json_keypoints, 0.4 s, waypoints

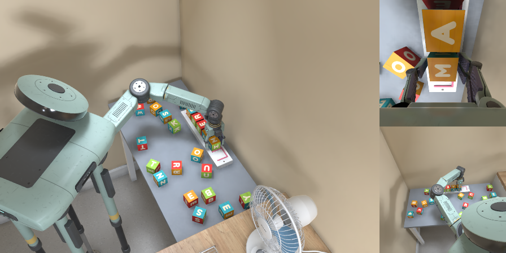R 637 -422 59, 0 0 -100, 76 -65 0, 68. Camera -559 -819 1620, 60 27 -75, 39 -92 -1
{"arm": {"points": [636.5, -422.2, 179.4, 603.4, -393.7, 59.3, 670.1, -450.8, 59.5]}}

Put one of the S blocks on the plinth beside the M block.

{"arm": {"points": [624.5, -424.7, 241.8, 591.5, -396.2, 121.7, 658.2, -453.2, 122.0]}}
